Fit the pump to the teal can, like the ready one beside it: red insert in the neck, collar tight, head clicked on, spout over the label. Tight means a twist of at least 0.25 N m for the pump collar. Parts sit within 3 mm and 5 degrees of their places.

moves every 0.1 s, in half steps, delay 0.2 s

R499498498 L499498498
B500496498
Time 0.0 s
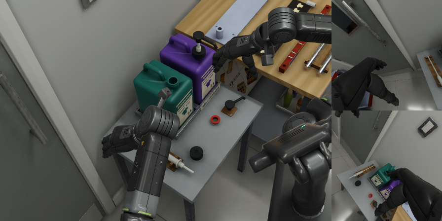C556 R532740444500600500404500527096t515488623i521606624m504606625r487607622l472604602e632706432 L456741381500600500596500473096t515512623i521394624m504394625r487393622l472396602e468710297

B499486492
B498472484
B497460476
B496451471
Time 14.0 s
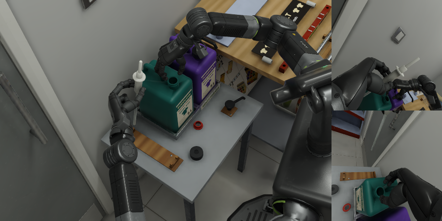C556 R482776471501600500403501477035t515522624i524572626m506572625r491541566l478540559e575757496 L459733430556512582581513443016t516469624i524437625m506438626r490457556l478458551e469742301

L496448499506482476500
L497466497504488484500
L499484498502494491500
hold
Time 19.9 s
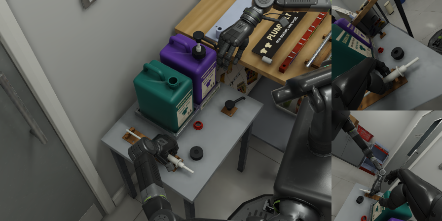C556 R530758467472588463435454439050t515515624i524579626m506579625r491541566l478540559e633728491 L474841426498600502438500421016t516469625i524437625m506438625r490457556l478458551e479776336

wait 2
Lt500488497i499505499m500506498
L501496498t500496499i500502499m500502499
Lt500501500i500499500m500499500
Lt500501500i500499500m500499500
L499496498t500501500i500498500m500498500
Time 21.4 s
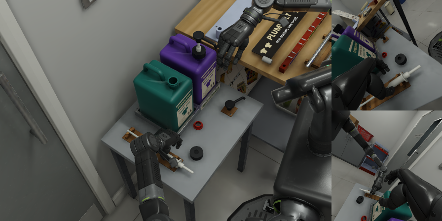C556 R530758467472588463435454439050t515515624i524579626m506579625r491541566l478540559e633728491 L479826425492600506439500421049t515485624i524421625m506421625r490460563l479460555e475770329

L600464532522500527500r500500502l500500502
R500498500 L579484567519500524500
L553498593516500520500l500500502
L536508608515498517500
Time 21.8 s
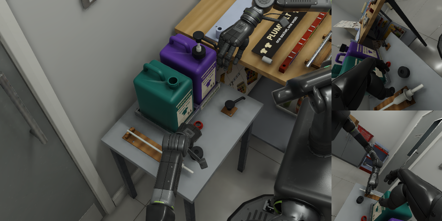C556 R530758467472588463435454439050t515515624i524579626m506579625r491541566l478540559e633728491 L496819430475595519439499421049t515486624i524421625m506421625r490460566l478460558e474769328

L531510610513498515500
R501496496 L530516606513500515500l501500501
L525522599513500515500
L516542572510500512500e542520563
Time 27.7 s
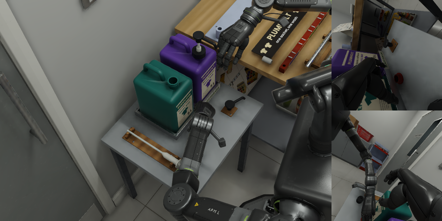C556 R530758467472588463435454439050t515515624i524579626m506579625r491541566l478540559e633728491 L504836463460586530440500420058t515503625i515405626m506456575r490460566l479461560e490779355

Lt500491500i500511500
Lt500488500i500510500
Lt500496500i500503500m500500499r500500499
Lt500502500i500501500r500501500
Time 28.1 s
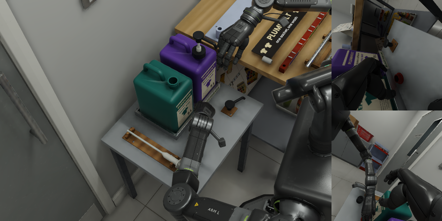C556 R530758467472588463435454439050t515515624i524579626m506579625r491541566l478540559e633728491 L503836463460586530440500420036t515489625i515420626m506456575r490460566l479461560e490779355

L501510498t500499500i500502500
L501522498
L501532498
L499530498500500500500i500502500r500499500
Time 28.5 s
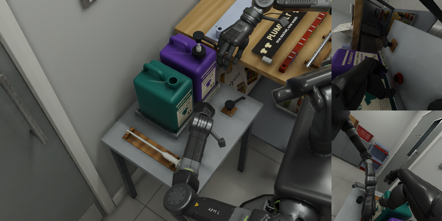C556 R530758467472588463435454439050t515515624i524579626m506579625r491541566l478540559e633728491 L503838462460586530440500420033t515487625i515422626m506456574r490460566l479461560e490780355

L499528498t501495499i501506499m500500499r500499498l500500499
L499526498t500498500i500499500m500500501r500499500l500501500
L499516498500500500500t500499500i500498500
Lm500500501r500500501
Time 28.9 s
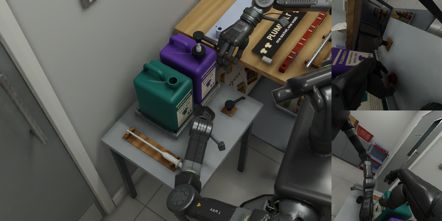C556 R530758467472588463435454439050t515515624i524579626m506579625r491541566l478540559e633728491 L503844463460587530440500420027t515483624i515426625m506456573r490460565l479461559e492782356

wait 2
Lt500494500i500506500l500499500
Lt500488500i500511500
Lt500496499i500503499m500500499r500500499
Lt500492499i500507499m500500497r500500497l500500497
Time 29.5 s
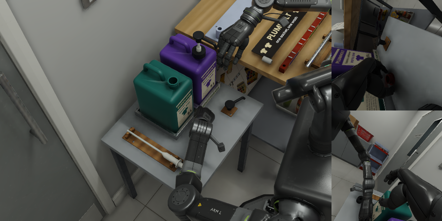C556 R530758467472588463435454439050t515515624i524579626m506579625r491541566l478540559e633728491 L503845462460587530440500420025t515481625i515426625m506456575r490460566l479461560e493783356

Lt500497500i500504500m500501500r499500500l500501500
Li500502500m500500501r500500501l500500501
Lt500499500
Lt501495499i501505499m500500498r500500498l501499498
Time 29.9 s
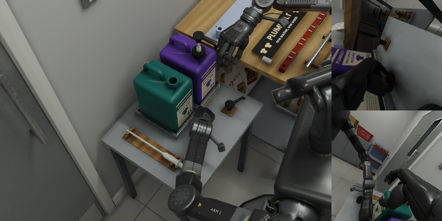C556 R530758467472588463435454439050t515515624i524579626m506579625r491541566l478540559e633728491 L503845463460587530440500420015t515474624i515432625m506457573r490460565l479461559e493783356

L501486498m500500497r500500497
L503464497t501493499i501507499m500500497r500500497l501500497
L505442495499500498500m500500497r500500497l500500498
L504432493500498494500t500493498m500500497r500500497l500500498
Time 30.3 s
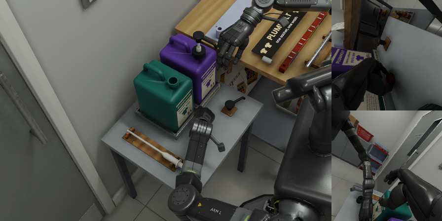C556 R530758467472588463435454439050t515515624i524579626m506579625r491541566l478540559e633728491 L503844462460587530440500420014t515474624i516433625m507456572r490460564l479460557e492782355

L504436486500496484500t500493498i500507498m500500497r500500497l500500498
L505448482501494473500m500500497r500500497l500499498
L504460476502494464500e477490471
L503468474503492460500i501506499m500500497r500499498l500499498e481496468
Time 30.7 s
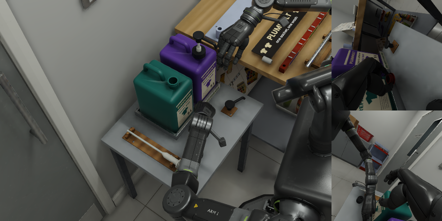C556 R530758467472588463435454439050t515515624i524579626m506579625r491541566l478540559e633728491 L504832461465589529441504419013t515473624i515433625m507456568r490460560l479460555e488778353

L501470475505492457500
L504472476505492457500
L503472474503492458500m500499500r499499499
L503472474503492458500
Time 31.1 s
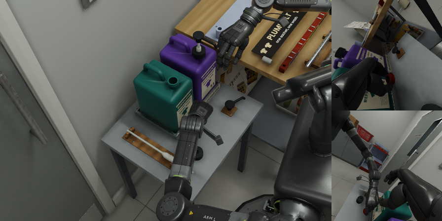C556 R530758467472588463435454439050t515515624i524579626m506579625r491541566l478540559e633728491 L506826457489595530449520417013t515473624i515433625m507456565r490459558l478459553e484779346

L503474474503492458500
L503474474503492458500
L503476474503492458500
L501474475503492458500
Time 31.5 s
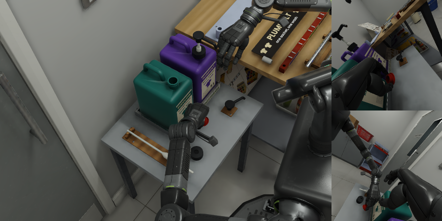C556 R530758467472588463435454439050t515515624i524579626m506579625r491541566l478540559e633728491 L507822452513594532461535415014t515473624i515433625m507455565r490458557l478459552e484782339

L503476474503492458500
L503476474503492458500
L503476474503492458500
L503476474503492458500
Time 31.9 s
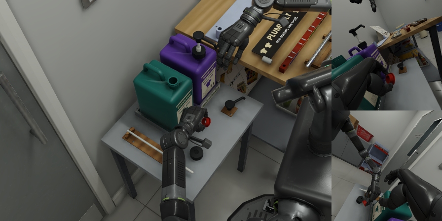C556 R530758467472588463435454439050t515515624i524579626m506579625r491541566l478540559e633728491 L509817448537586535477545414014t515473624i515433625m507455565r490458557l478459552e486788333

L504476476503492458500
L506478478503492458500e518528476
L505480480505492457500e519526478
L503482482505492457500e524528481
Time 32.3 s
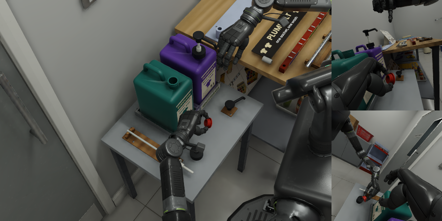C556 R530758467472588463435454439050t515515624i524579626m506579625r491541566l478540559e633728491 L510812443557572539495550414014t515473624i515433625m507455565r490458557l478459552e490793327

L503482487503492458500
L506484490503492458500
L507484494503492458500
L505486496503492458500
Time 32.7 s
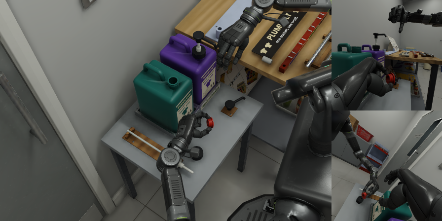C556 R530758467472588463435454439050t515515624i524579626m506579625r491541566l478540559e633728491 L511808441573553544514551415014t515473624i515433625m507455565r490458557l478459552e495799324

L504486499503492458500
L504488499503492458500
L506488498503492458500
L506486500505492457500
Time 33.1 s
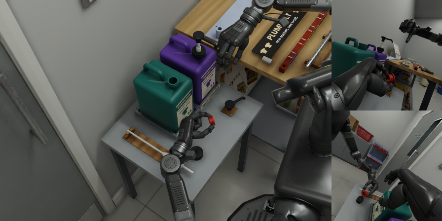C556 R530758467472588463435454439050t515515624i524579626m506579625r491541566l478540559e633728491 L512805441582530549532545417014t515473624i515433625m507455565r490458557l478459552e501804323

L506488500503492458500
L506488500503492460500
L506488500503492460500e537522498
L508486500505492457500e541522499
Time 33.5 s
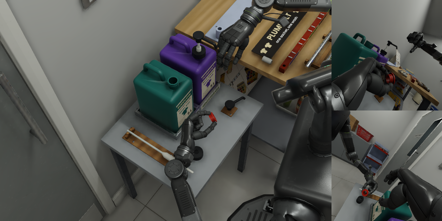C556 R530758467472588463435454439050t515515624i524579626m506579625r491541566l478540559e633728491 L513802441584506553548535420014t515473624i515433625m507455565r490458557l478459552e509809323

R497506490 L506488500503492458500
R489522476 L508488500503492458500
R483540463 L509486502503490458500
R480546458 L509486502503490458500
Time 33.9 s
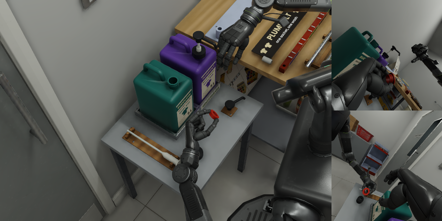C556 R530759466472588463435454439050t515515624i524579626m506579625r491541566l478540559e633728491 L514799442580482558560522423014t515473624i515433625m507455565r490458557l478459552e517814323

R480548458 L509486502503492458500
R479548456 L508486500505492457500
R477548456 L508488500504492462500
R477546456 L508490500502494470500
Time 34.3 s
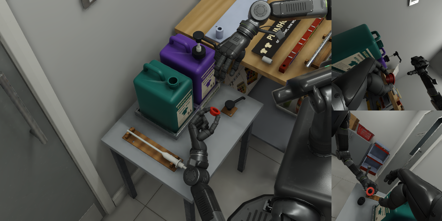C556 R526768459472588463435454439050t515515624i524579626m506579625r491541566l478540559e629733493 L516795442568460561569505427014t515473624i515433625m507455565r490458557l478459552e528817323

R480546458 L504492499501496481500
R481542462 L502496499
R486530473
hold
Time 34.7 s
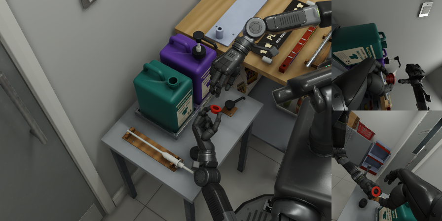C556 R523778451472588463435454439050t515515624i524579626m506579625r491541566l478540559e624740495 L516793443557447563571493430014t515473624i515433625m507455565r490458557l478459552e534819323

R498502494
hold
hold
hold
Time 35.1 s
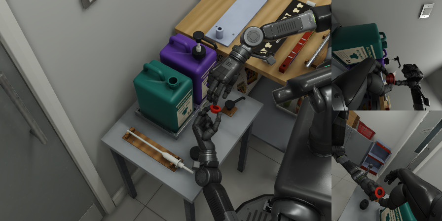C556 R521781448472588463435454439050t515515624i524579626m506579625r491541566l478540559e623741496 L517793443557447563571493430014t515473624i515433625m507455565r490458557l478459552e534819323

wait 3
R495512495498498501500
R490526493496498501500
R489532489
R490528488498500501500
R490524488
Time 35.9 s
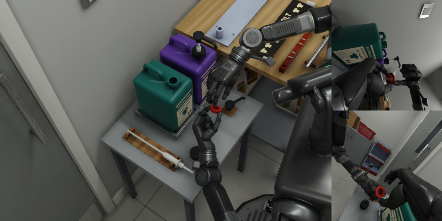C556 R520784448472588461436453440050t515515624i524579626m506579625r491541566l478540559e622745496 L517793443557447563571493430014t515473624i515433625m507455565r490458557l478459552e534819323

R492522488 Lt502493499r500499500
R495514491
hold
hold
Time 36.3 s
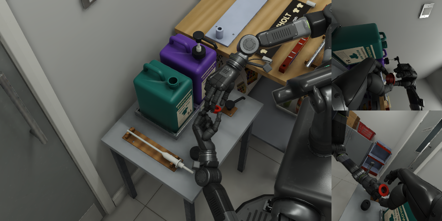C556 R519789446472587460436452440050t515515624i524579626m506579625r491541566l478540559e620748496 L517793443557447563571493430014t516473624i515433625m507455565r490458557l478459552e534819323

hold
Rt500507500i500494500m500495500
hold
Ri500494500m500495500
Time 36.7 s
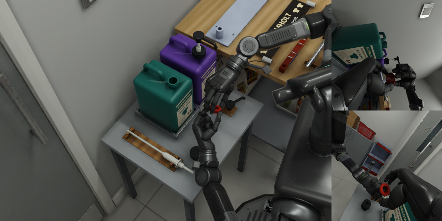C556 R519789445472587461436452440047t515516625i524577626m506578625r491541566l478540559e620748496 L517793443557447563571493430014t516473624i515433625m507455565r490457557l478459552e534819323

Rm500499500 Lt500494498i501507498
Rt500506499i499496499m500497499r499500498l500500499
Rt500501500i500499500m500499500r499500500l500499500
Rm500498500
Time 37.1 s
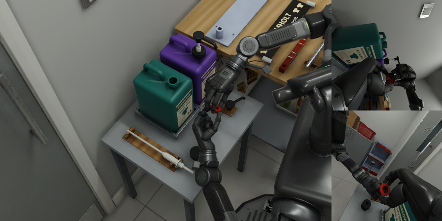C556 R519789445472587461436452440035t515522624i524572626m506573625r490541566l478540559e620748496 L517793443557447563571493430014t516473624i515433625m507455565r490457557l478459552e534819323

Rt500499500r500500501
Ri499500499
hold
hold
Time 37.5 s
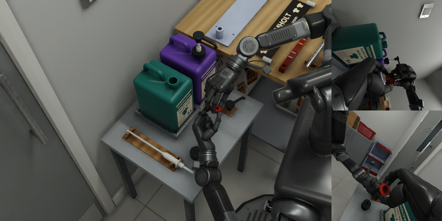C556 R519789445472587461436452440036t515521624i524572626m506572625r490540566l478539559e620748496 L517793443557447563571493430014t516474624i515433625m507455565r490457557l478459552e534819323

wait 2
R498498499
R498500499m501499500
Lt499493499
hold
Ri501499501
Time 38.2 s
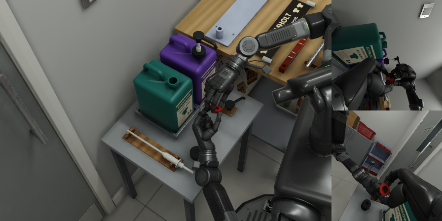C556 R518789446472587461436452440036t515521624i523572625m507572625r490540566l478539559e620748496 L517793443557447563571493430014t516473624i515433625m507455565r490457557l478459552e534819323

Rm499499500
Rt500501500 Lt501495499i501505499
Rm499500500 Lt500498500i500502500
L499498496t500501500i500499500
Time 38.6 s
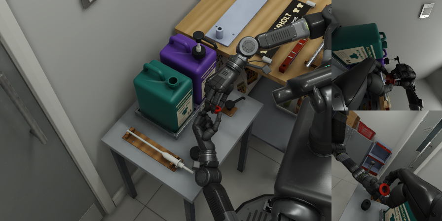C556 R518790446472587461436452440036t515521624i524572626m506572625r490540566l478539559e620748496 L517793443557447563571493430014t514474624i515433625m507455565r490457557l478459552e534819323

Ri499500499 Lt500501500i500499500
Lt500502500i500498500
Rt500501500 Lt500502500i500498500
Ri500499500 L497502497t500507500i500494500m500500501r500501501l500500501
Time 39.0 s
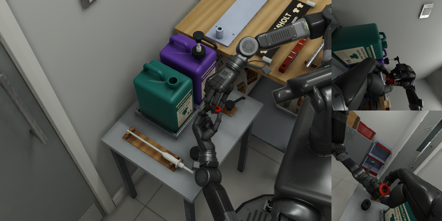C556 R518790446472587461436452440036t515521624i524572625m506572625r490540566l478539559e620748496 L516793442557447563571493430016t514475625i515432625m507455565r490457557l478459552e534819323

L485512483t501511500i500489500m500501505r500502504l500500503e493500490
L472524468i500491500m500501507r500501504l500500503e486498479
L457530458500504506500l501502505
L452530455500508516500m500500504r500500502l501502503
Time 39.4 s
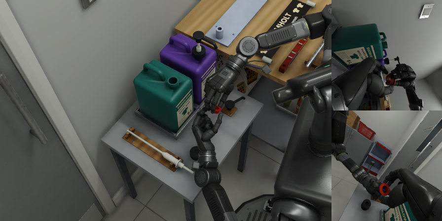C556 R518790446472587460436452440036t515521624i524572625m506572625r490540566l478539559e620748496 L515795441557447563571493430029t515483625i515423625m507456568r490459560l478459554e533819321

Ri500499500 L452520463499510527500r500500502l501501503
R498496501501502498500 L458510474498512536500m500500502r500500502
R497486505505508495500 L464500483498516538500r500500502
R495476512509516489500t500502500 L467498484499516540500r500500502l500500501
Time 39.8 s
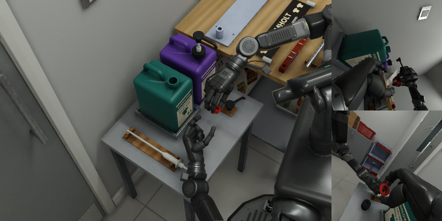C556 R518790445472587461436452440036t515521624i524572625m506572625r490540566l478539559e620748496 L507800433566455561568501427033t515487625i515420625m507457573r490459563l479461559e523816317

R490464517514522484500 L469498484499516540500
R489458522517528479500 L469498484499514540500r500501501e449474510
R488454524518530476500i500498500 L469498484498516538500r500501501e451474511
R489454526518532476500 L469498486498516538500
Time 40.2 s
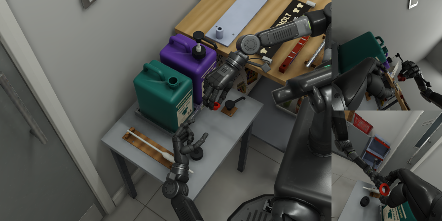C556 R517785449475592469426462444035t515522625i524572625m506572625r490540566l478539559e620745497 L501801430581475553558516420033t515487625i515420625m507457574r490459565l479461560e511811318

R487454527519532478500 L471498485497516540500
R486454525519532478500 L471496485497514540500
R486454525519532478500 L471498485499514540500
R486456525517532479500t500501499 L471498485498516538500
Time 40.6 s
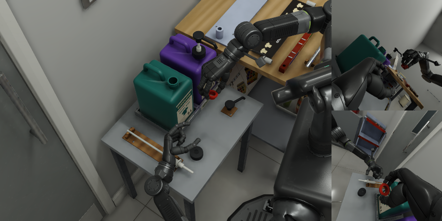C556 R515777455485598485412480458035t515522625i524572626m506572625r490540566l478539559e614746498 L495802427589498545543528414033t515487625i515420625m507457574r490460566l479461560e501805320

R489462522516528481500i499499499 L473498487499516540500
R492470515512520484500 L474500489499516540500
R498482507 L478502489499516540500
R501492502503504497500 L479504491498516538500
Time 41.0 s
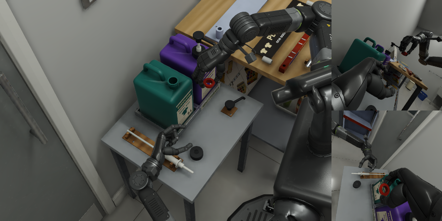C556 R513770460497600497403496475035t515522624i524572625m506572625r490540566l478539559e603749500 L490803425591522536526536411033t515487625i515420625m507457574r490460566l479461560e493798323

Ri500501500 L481504493496514538500
Rt500505499i500499500m500497499r500500499l501501499 L482508497497514540500
Rt500503500m500498499r500500497l501501498 L485508498499514540500e471462516
Rl501500497 L485512498499516540500
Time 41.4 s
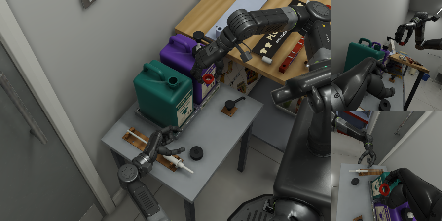C556 R513769461499600500403499478035t515522624i523572625m506572625r490540566l478539559e601749500 L485806423585545526507539408033t515487625i515420625m507457574r490460566l479461560e487791326

Rr500500497l500500498 L487514499498516538500
Rt500504500i500498500l500500498 L488516501499516540500
Rr500501498l500501498 L490516503499516540500
Rm500498500r500501498 L490516503499514540500
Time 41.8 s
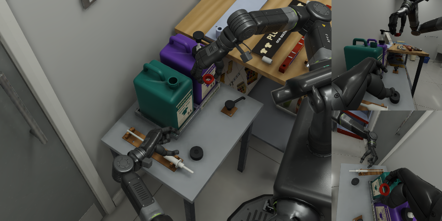C556 R513769461499600500403499477034t515522624i523572625m506571625r490540562l479539556e602748500 L482809423573566517488537408033t515487625i515420625m507457574r490460566l479461560e483785330

L493518504498514538500
L493518504498514538500
Rt501503499 L493518504499516540500
Rt501502500i500499500r500500501l500500501 L493518504497516540500
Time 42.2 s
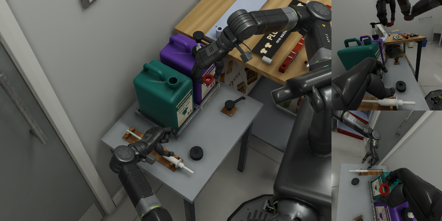C556 R513769461499600500403499477034t515523624i524572625m506571625r490541560l478540555e602748500 L479814424555583510470531410033t515487625i515420625m507457574r490460566l479461560e481781332

Rm501499500 L493520504499516540500
Rt500501500r500500502l501499502 L493518504499514540500
L492520502498514538500e491482505
Rr500500502 L492522502499514540500e489482505
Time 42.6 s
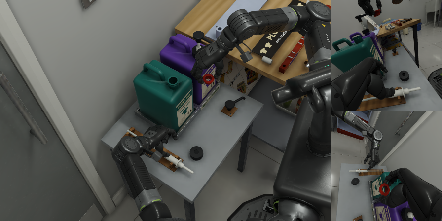C556 R513769461499600500403499477035t515522625i524572625m506571625r490541561l478540556e602748500 L477818425532595504454519413033t515487625i515420625m507457574r490460566l479461560e480778334

Rl500500501 L492532502498514538500e491482505
Rl500500501 L494542502499514534500e497492505
L496550501500508521500
Rr500500501l500500501 L502554499499504511500
